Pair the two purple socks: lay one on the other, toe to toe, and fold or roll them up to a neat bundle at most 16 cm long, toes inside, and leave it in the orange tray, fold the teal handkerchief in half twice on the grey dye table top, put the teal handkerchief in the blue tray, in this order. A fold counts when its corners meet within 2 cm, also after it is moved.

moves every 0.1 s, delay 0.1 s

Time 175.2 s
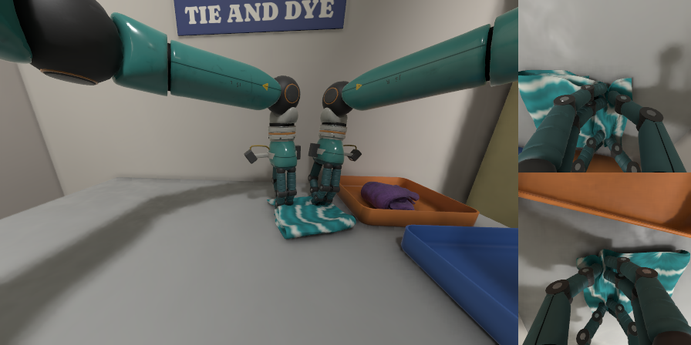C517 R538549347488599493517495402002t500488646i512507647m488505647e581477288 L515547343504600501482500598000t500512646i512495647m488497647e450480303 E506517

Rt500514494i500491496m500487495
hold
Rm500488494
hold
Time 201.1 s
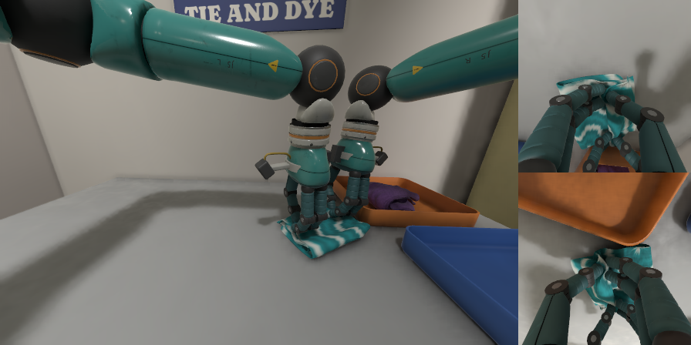C517 R541547329487599498529502404005t500488645i512511646m488509646e601473279 L520546318501599512471489595004t500512645i512490646m488491646e446475303 E506517

hold
hold
R500499500t500496500i500505500m500504500 L500499501t500504500i500497500m500496500
R500498500 L500498501
R500497500t500493500i500508500m500507500 L500497500t500507500i500493500m500493500
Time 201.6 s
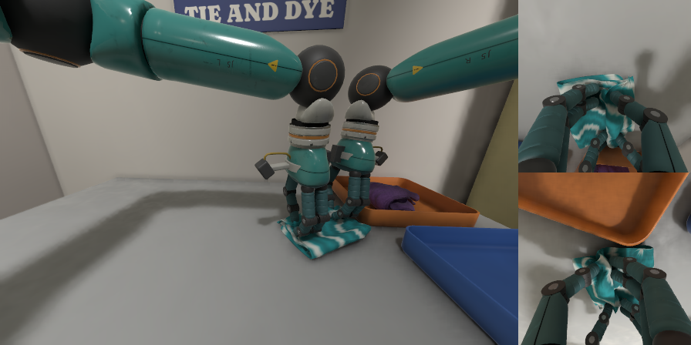C517 R541547329486599498529502404016t500483645i512515646m488516647e601473279 L520546318502599512471489595016t500517646i512484647m488484647e446475303 E506517

R500495500 L500495500
R500493500t500494500i500506500m500506500 L500493500499499500500t500505500i500494500m500494500
R500491500499499499500 L500492500498499499500
R500489500498498499500t500499500i500500501m500501500 L499490501497498497500t500504500i500496500m500496500
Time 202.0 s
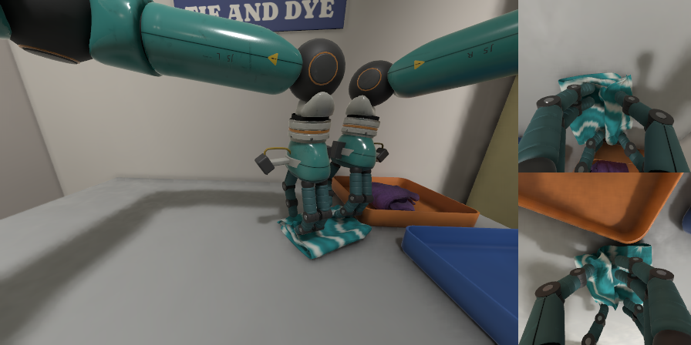C517 R541545329486599498529502404030t500476645i512523646m488523647e601472278 L520543318501599511471490595030t500524646i512477647m488477647e446473303 E506517

R499485501498497499500t500501500i500499500m500499500 L496487502496497495500
R498484500499497498500t500502500 L492488502497496492500
R498485500500496498500i500499500 L488491503499496488500
R498488499501496498500t500502500i500498500m500498500 L485495504502496485500t500501500i500498500m500499500
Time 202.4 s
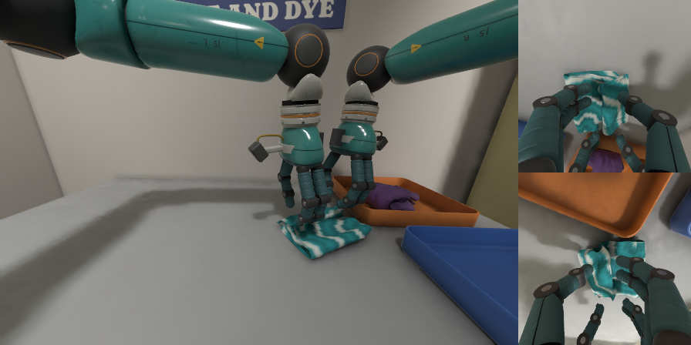C517 R541539329489599496533500406031t500475645i512524646m488524647e600469279 L519538319509599507466496594037t500528646i512474647m488473647e440472303 E506517

R498490500501496498500t500505499i500495499m500495499 L484498505503496483500t500501500
R497491500501496498500t500502500i500498500m500498500 L484502504504496483500
R497492500501497498500t500499500i500501500m500501500 L484506503506496484500e457510488
R497493500501497498500i500502500m500502500e496491502 L485509502506497485500
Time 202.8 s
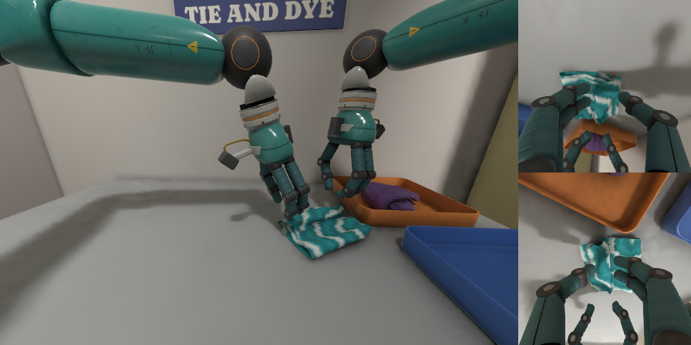C517 R540534329492600496539500408025t500479645i512520646m488520646e599466280 L513537321532594512460502592039t500529646i512472647m488473647e420476301 E506517

R497493500501497498500i500501500m500501500e496493502 L487512502506497485500
R497494500501497498500e496495502 L489511502506497487500
R498497500 L492508501504498492500
R499498500500499499500 L496504501502499496500
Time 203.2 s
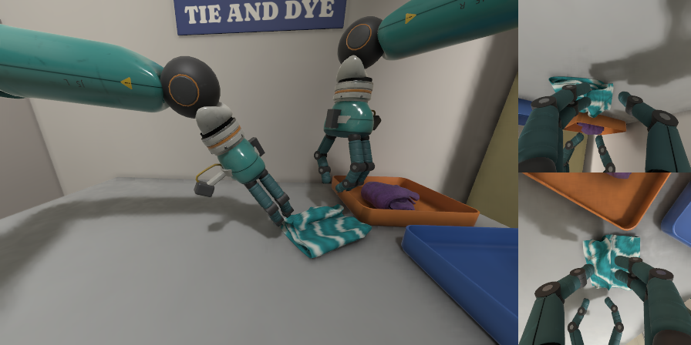C517 R539531329495600498543500410028t500477645i512522646m488522646e597463281 L507541322550584522456503590039t500529646i512472647m488472647e405482294 E506517

L498502500501500498500
hold
L500500500
hold
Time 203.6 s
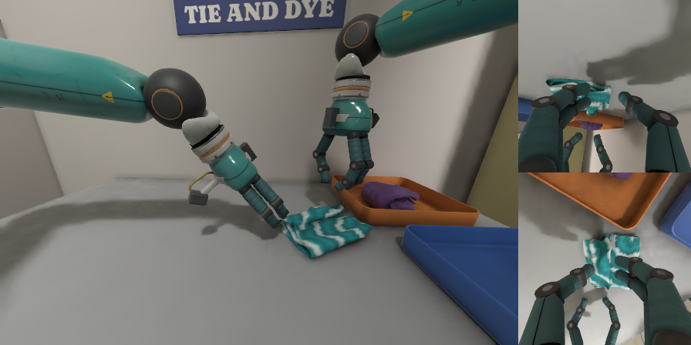C517 R539530329496600498544500410029t500477645i512522646m488522646e596462281 L506542322554581524456502590039t500529646i512472647m488472647e402483293 E506517

L501500500500500499500t500508500i500493500m500492500
L501500500501500498500t500509500i500491500m500490500
L501501499503500495500t500508500
L502501498505500491500
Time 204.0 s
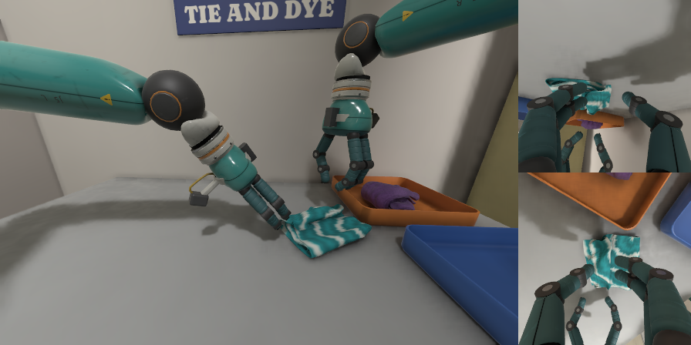C517 R539530329496600498544500410029t500477645i512522646m488522646e596462281 L507542322556579525456502590053t500536646i512466647m488465647e401484292 E506517

L502501498506499489500
L503501499506499489500
L503501499506500488500
L503501498506500488500
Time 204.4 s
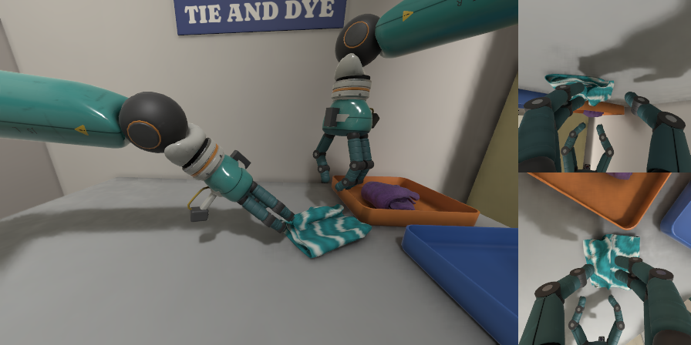C517 R539530329496600498544500410029t500477645i512522646m488522646e597462281 L508542322567567532456502590058t500538646i512463647m488463647e397491288 E506517

L502501498505500490500
L502501499504500493500
hold
L501500500501500499500
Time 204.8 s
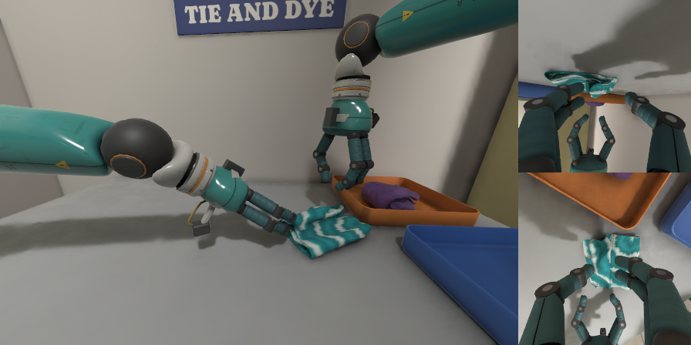C517 R539530329496600498544500410029t500477645i512522646m488522646e597462281 L509542321575556536456502590058t500538646i512463647m488463647e393498282 E506517

hold
hold
hold
L499501499500497499500e500503498
L499501497500495499500e500511494
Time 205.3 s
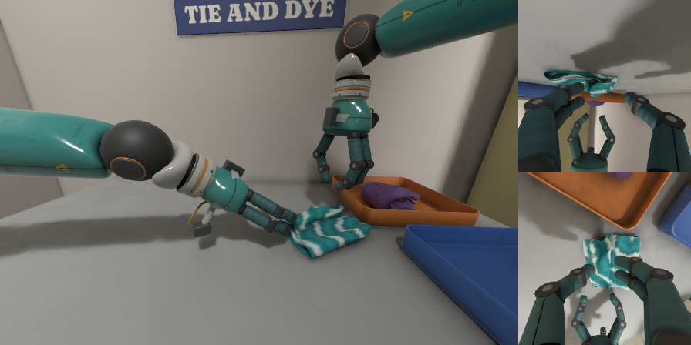C517 R539530329496600498544500410029t500477645i512522646m488522646e597462281 L509542321575555536456501590058t500538646i512463647m488463647e393499282 E506517

L499501494501491499500
L498501493501488499500
L498500492501486498500
L500499491502486498500e513550471
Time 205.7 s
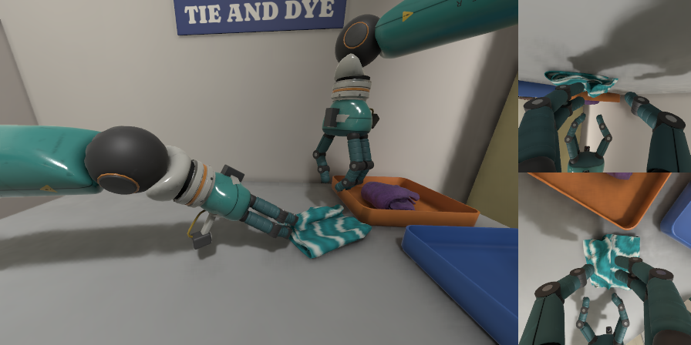C517 R539531329496600498544500410029t500477645i512522646m488522646e596462281 L508543319571554546445502584058t500538646i512463647m488463647e393508277 E506517

L502499491502488498500e529577447
L499500495501491499500e544585429
L496501498501493500500e554570428
L498501499501496500500e558549437
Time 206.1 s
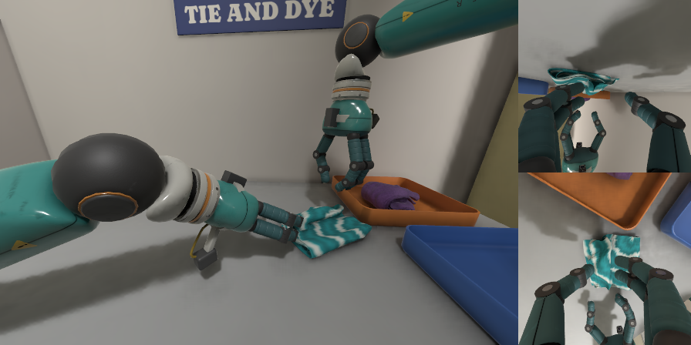C517 R539531329496600498544500410029t500477645i512522646m488522646e597462281 L508542317564551558432502573058t500538646i512463647m488463647e404536257 E506517

L499501500500498500500e556533448
L499502500e536516469
hold
hold
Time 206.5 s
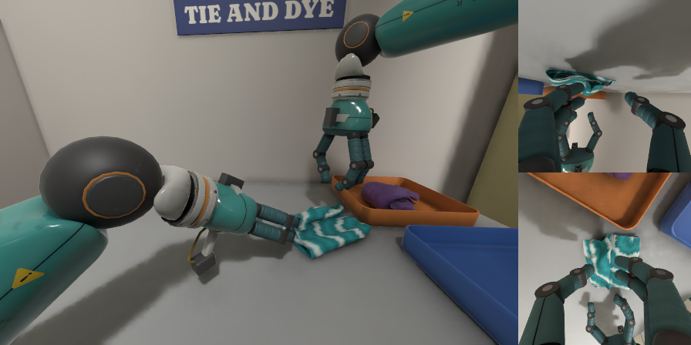C517 R539530329496600498544500410029t500477645i512522646m488522646e596462281 L507543317561551561429502570058t500538646i512463647m488463647e425552235 E506517

hold
L501499500500502500500t500496500i500504500m500504500
L501498500500505501500t500488500i500512500m500512500
L501497500499508502500t500488500i500512500m500512500
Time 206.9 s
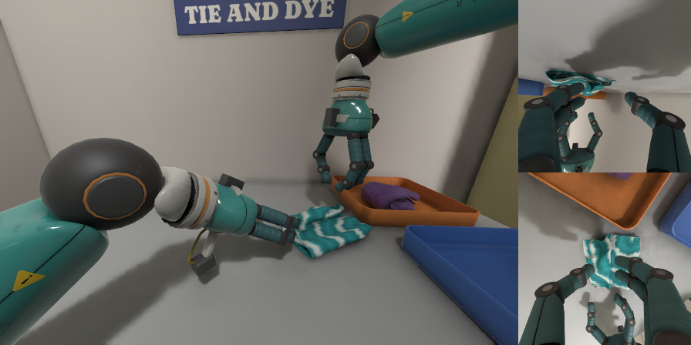C517 R539531329496600498544500410029t500477645i512522646m488522646e596462281 L507543317562551560429502571057t500537646i512464647m488463647e425551236 E506517

L502496500498512502500t500497499i500503499m500503499
L503496501498514503500t500492498i500506498m500507498
L502496501498514503500t500497499i500502499m500502499
L502496500498514503500t500492498i500506499m500506499
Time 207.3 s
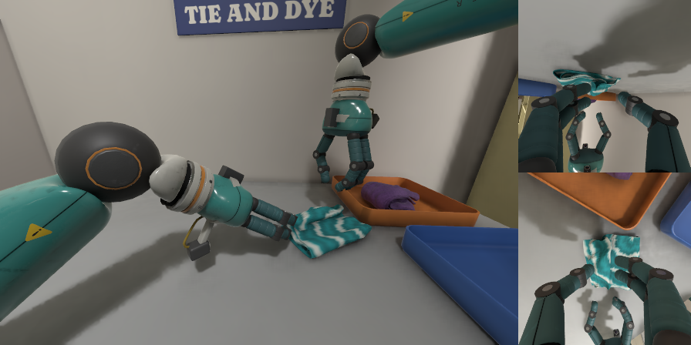C517 R539531329496600498544500410029t500477645i512522646m488522646e596462281 L508541316569554549442501581037t500527645i512473646m488473646e420548244 E506517

L502496500498514503500t500491498i500508499m500507499
L502496501498511502500t500502501i500500501m500500501
L501498501499506501500t500505502
L501499500500503500500
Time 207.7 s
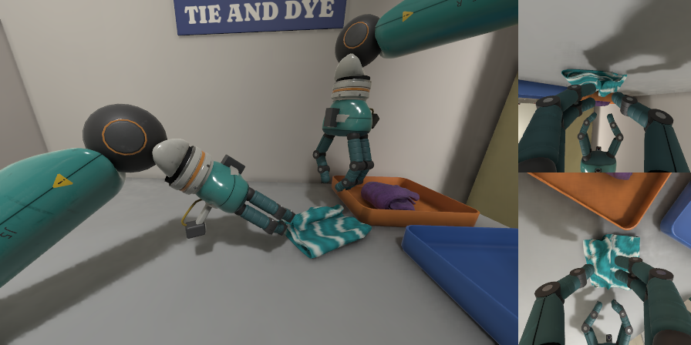C517 R539531329496600498544500410029t500477645i512522646m488522646e596462281 L509540316574558533458501591023t500519644i512480645m488479645e416543254 E506517

hold
hold
hold
Le491494506
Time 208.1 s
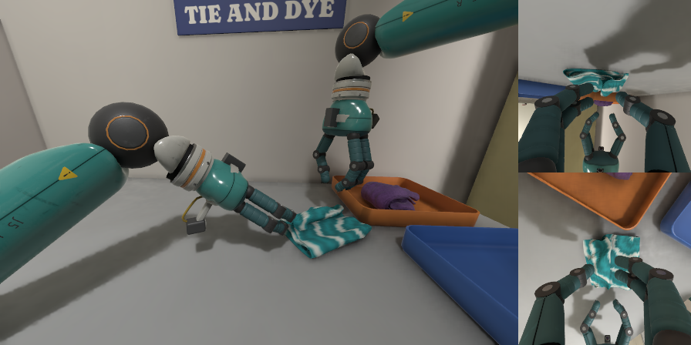C517 R539531329496600498544500410029t500477645i512522646m488522646e596462281 L509539316575558531461501592031t500525645i512476646m488476647e416542255 E506517

Le477483515
Le469474521
Le470470522
Le473468522
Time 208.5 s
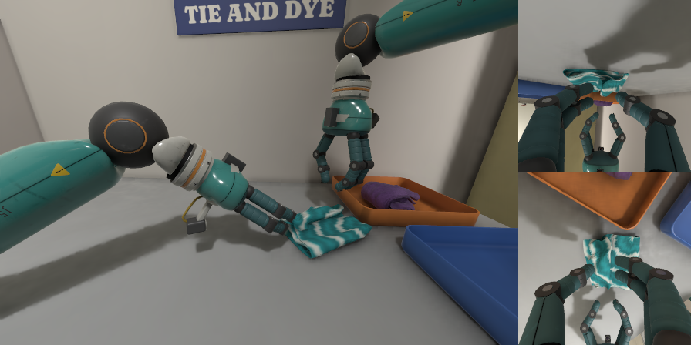C517 R539530329496600498544500410029t500477645i512522646m488522646e597462281 L509539316575558531461501592032t500525645i512476646m488476647e408536260 E506517

Le476466522
Le480465521
Le483465520
L499500500e487465519
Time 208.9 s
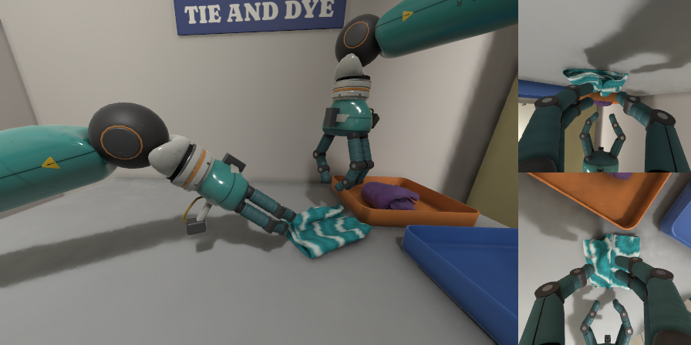C517 R539530329496600498544500410029t500477645i512522646m488522646e596462281 L509539316575558531461501592032t500525645i512476646m488476647e397522270 E506517

Le490465518
L500499500500500500500e493465518
L500500500e496469515
Le498481509
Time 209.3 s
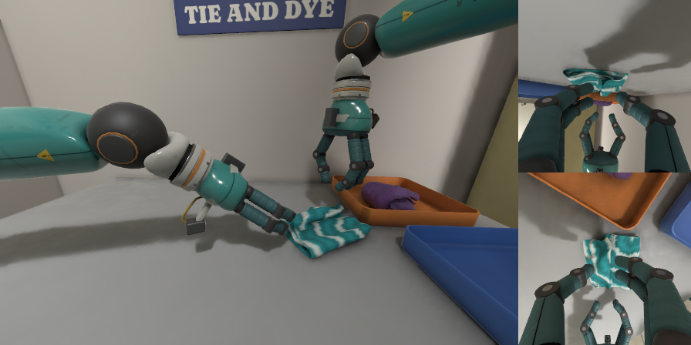C517 R539531329496600498544500410029t500477645i512522646m488522646e596462281 L509539316575558531460501592032t500525645i512476646m488476647e393506278 E506517

hold
hold
hold
L503501501500500501500t500499500i500501500m500501500
L507503502500500502500
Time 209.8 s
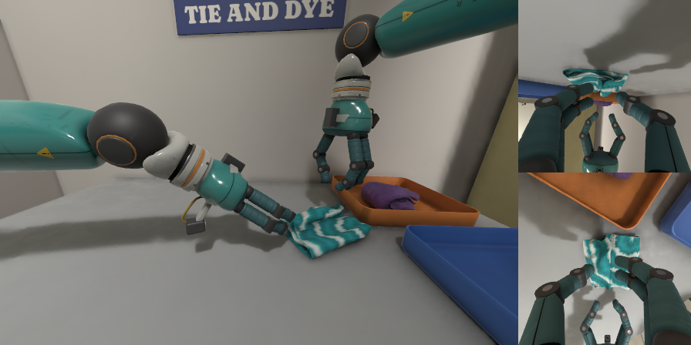C517 R539531329496600498544500410029t500477645i512522646m488522646e596462281 L509539316575558531461502592032t500525645i512476646m488476647e392502280 E506517

L514505503499500504500
L517507504499500505500
L517508504499500505500
L514509503498500505500
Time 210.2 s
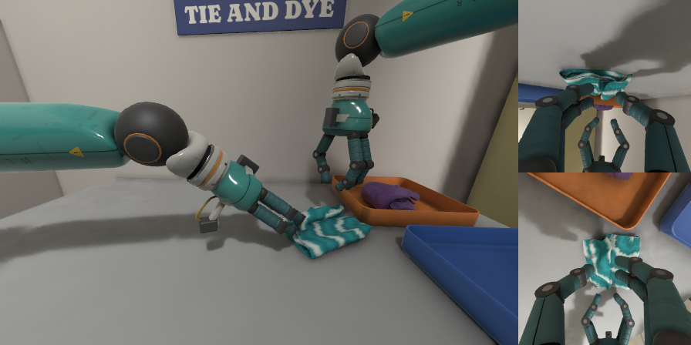C517 R539531329496600498544500410029t500477645i512522646m488522646e597462281 L514541317572562531461500592030t500524645i512477646m488477647e399504284 E506517

L509507502e513499508
L505505501499500502500
L502502501
hold
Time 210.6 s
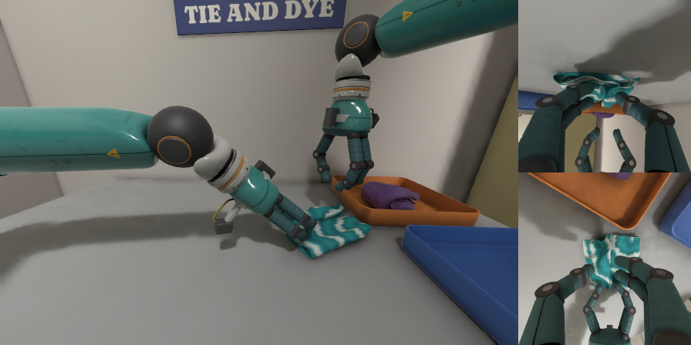C517 R539531329496600498544500410029t500477645i512522646m488522646e596462281 L519545318569567529461500592030t500524645i512477646m488477647e404504287 E506517

hold
Lt500496500i500504500m500504500
Lt500495500i500505500m500505500
Lt500495500m500505500
Lt500495500i500505500m500505500
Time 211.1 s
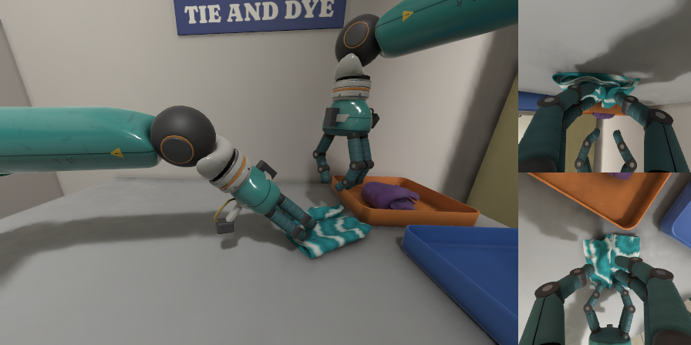C517 R539530329496600498544500410029t500477645i512522646m488522646e597462281 L519545318568567529461500592024t500521645i512480646m488480647e405504287 E506517

Lt500495500i500505500m500505500
Lt500495500i500505500m500505500
Lt500495500i500505500m500505500
Lt500495500i500505500m500505500
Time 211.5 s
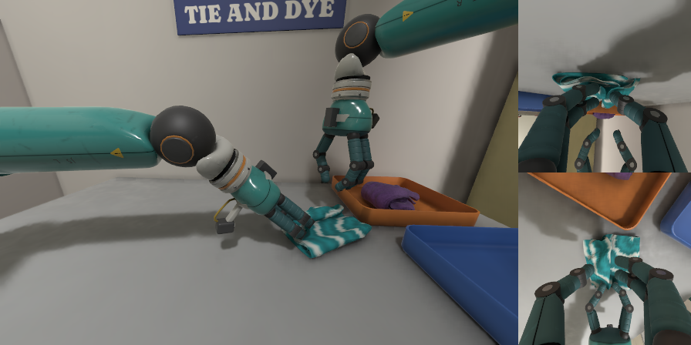C517 R539530329496600498544500410029t500477645i512522646m488522646e597462281 L519545318568567529461500592012t500515645i512485647m488486647e405504287 E506517

Lt500495500i500505500m500505500
Lt500495500i500505500m500505500
Lt500495500i500505500m500505500
Lt500495500i500505500m500505500
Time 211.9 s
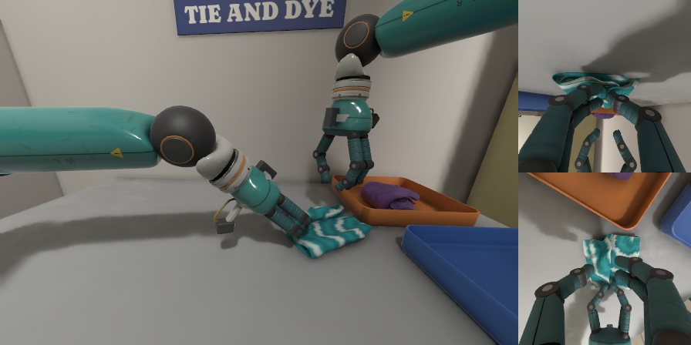C517 R539530329496600498544500410029t500477645i512522646m488522646e597462281 L519545318568567529461500592001t500509645i512491647m488491647e405504287 E506517

Lt500495500i500506500m500506500
Lt500494499i500507499m500507499
Lt500497498i500504498m500503498
Lt500491496i500508496m500506497
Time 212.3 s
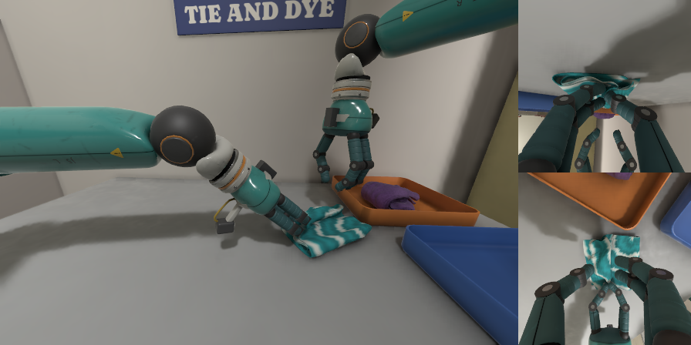C517 R539530329496600498544500410029t500477645i512522646m488522646e597462281 L519545318568567529461500592000t500507647i512493648m488496648e405504287 E506517

Lt500486494i500512495m500509496
Lt500484492i500514494m500510496
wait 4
L500499500
L500497501501500499500
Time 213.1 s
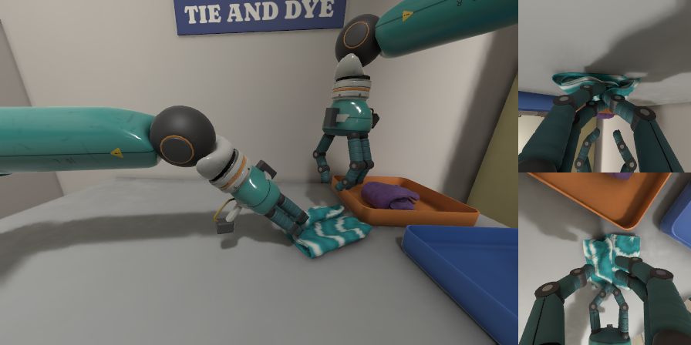C517 R539530329496600498544500410029t500477645i512522646m488522646e597462281 L519545318568567529461500592000t500505646i512493648m488501645e405504287 E506517

L499493502501500498500
L499491503501500497500
L499490503501500497500
L499491502501500497500
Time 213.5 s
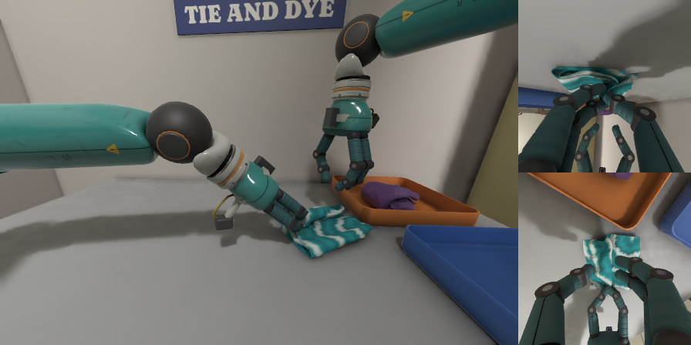C517 R539530329496600498544500410029t500477645i512522646m488522646e596462281 L519542319570565530461500592000t500505646i512493648m488501645e404503287 E506517

L499493502501500498500
L499496502501500499500
L500498501501500499500
L500499500
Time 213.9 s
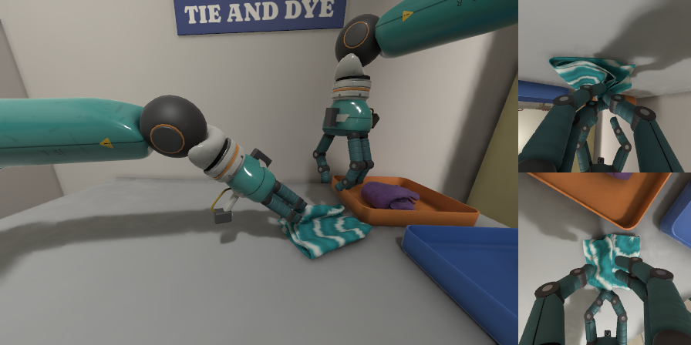C517 R539530329496600498544500410029t500477645i512522646m488522646e597462281 L518539320572562531461500592000t500505646i512493648m488501645e402503286 E506517

hold
hold
L500499500503500500500
L501497500506500501500
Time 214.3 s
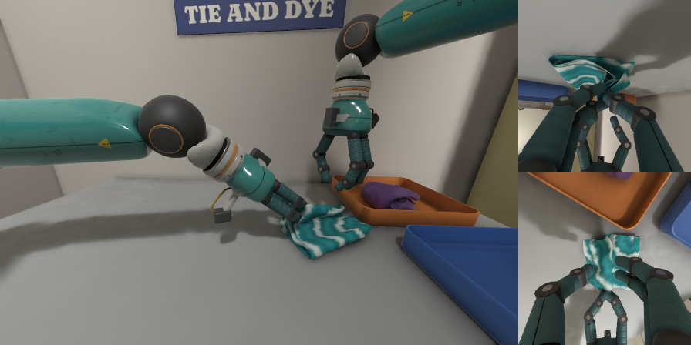C517 R539530329496600498544500410029t500477645i512522646m488522646e597462281 L518539320572562531461500592000t500505646i512493648m488501645e402503286 E506517

L502494498511501502500
L503492498515501502500e501506498
L503491498516501502500
L503491498516501502500
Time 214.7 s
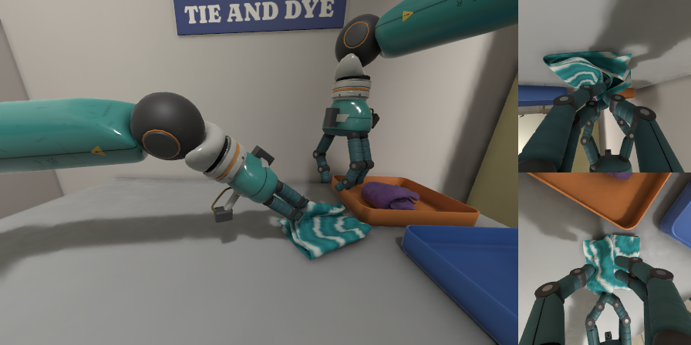C517 R539531329496600498544500410029t500477645i512522646m488522646e597462281 L519536320571557541462482591000t500505646i512493648m488501645e403506285 E506517

L502492498513501501500
L501495499509500501500
hold
L500500500501500500500
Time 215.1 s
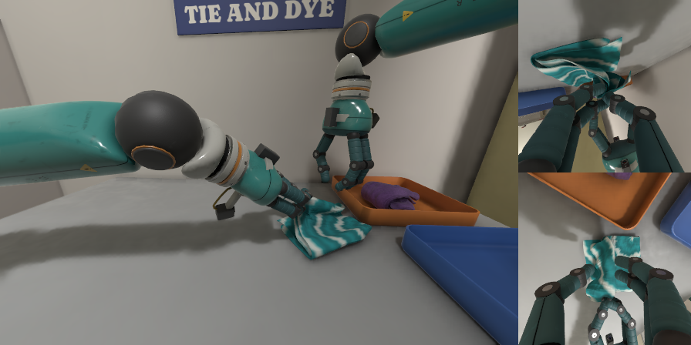C517 R539530329496600498544500410029t500477645i512522646m488522646e597462281 L520533319571550550463467587000t500505646i512493648m488501645e403509284 E506517

hold
L500500500
Rt500497500i500503500m500503500
R501502500500500501500 L500501500
R502505499 L498503500
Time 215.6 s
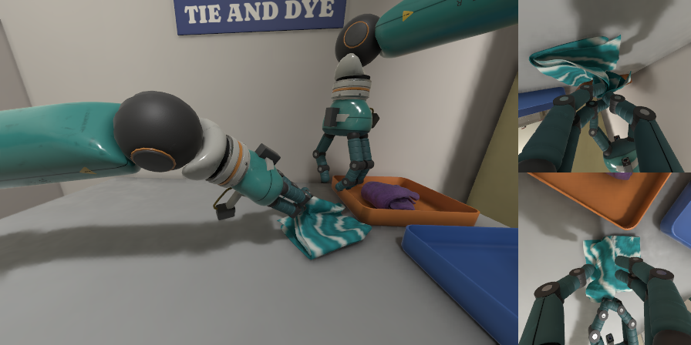C517 R539530329496600498544500410031t500475645i512523646m488523647e597462281 L520533319571550550463466586000t500505646i512493648m488501645e403509284 E506517

R503508498500501501500 L497506501499500501500
R504511497499502502500 L496507502
R504513497499502503500 L496507502500500502500
R504513497499501503500 L496507501500499502500
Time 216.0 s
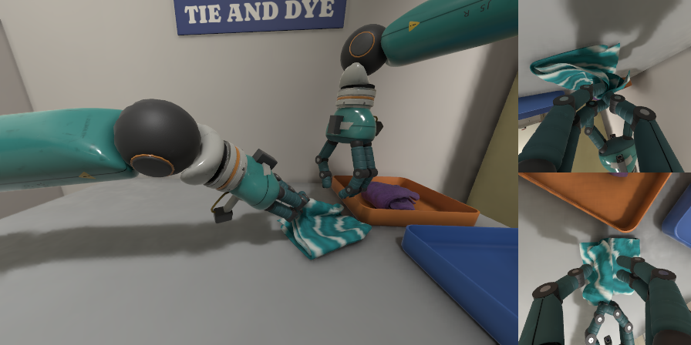C517 R540534328493600497542500409034t500474645i512525646m488525647e598464280 L518535320570551550463466587000t500505646i512493648m488501645e403509283 E506517

R504509497 L496505501e498498500
R503506498499501501500 L497504501
hold
hold
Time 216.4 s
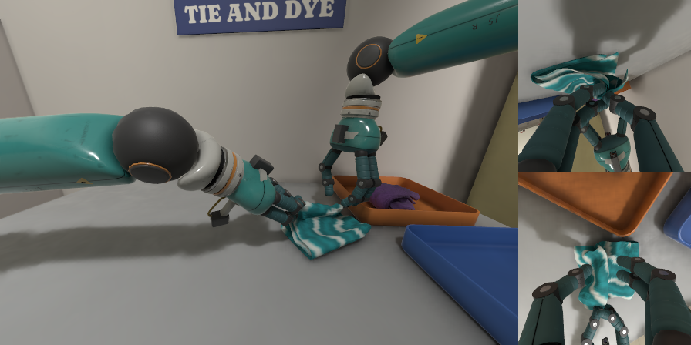C517 R541538327490599496541500409034t500474645i512525646m488525647e601467279 L517537320569552550463466586000t500505646i512493648m488501645e402509283 E506517

hold
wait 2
R499502500
R499505500
R499509500
